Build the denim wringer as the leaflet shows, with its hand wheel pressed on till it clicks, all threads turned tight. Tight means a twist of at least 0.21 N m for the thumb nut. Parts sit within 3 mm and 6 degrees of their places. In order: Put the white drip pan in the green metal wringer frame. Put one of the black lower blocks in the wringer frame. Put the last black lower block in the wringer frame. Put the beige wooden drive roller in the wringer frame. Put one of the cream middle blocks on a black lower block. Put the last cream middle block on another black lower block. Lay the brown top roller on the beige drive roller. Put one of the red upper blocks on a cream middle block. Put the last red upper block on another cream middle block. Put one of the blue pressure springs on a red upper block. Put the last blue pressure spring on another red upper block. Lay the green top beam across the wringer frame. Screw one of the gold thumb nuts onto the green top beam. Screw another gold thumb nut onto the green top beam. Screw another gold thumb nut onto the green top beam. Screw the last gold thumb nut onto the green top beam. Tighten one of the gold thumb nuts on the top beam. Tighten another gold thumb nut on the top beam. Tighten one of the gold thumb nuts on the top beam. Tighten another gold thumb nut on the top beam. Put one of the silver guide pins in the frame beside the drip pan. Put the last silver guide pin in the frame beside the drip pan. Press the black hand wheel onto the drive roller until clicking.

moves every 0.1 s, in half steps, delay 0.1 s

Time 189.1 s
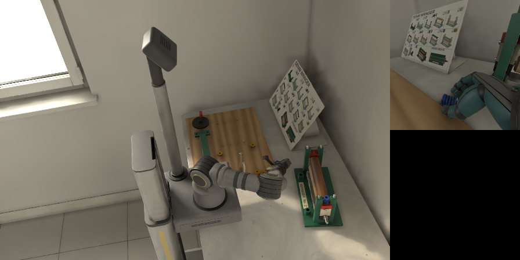C543 R554884587476571567594500534030t514518604i517560605m504560605e527802487

Rt498504500i500496500m500496500
Rt498504500i500496500m500496500
Rt498504500i500496500m500496500
Rt498505500i500496500m500495500
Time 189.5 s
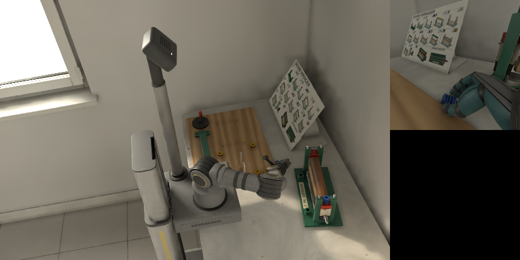C543 R554884587476571567594500534021t515521605i517555605m504555605e527802487

Rt498505500i500496500m500495500
Rt498500500i500496500m500501500
Rt498504499i500499500m500499499
Rt499510497i500496498m500497498
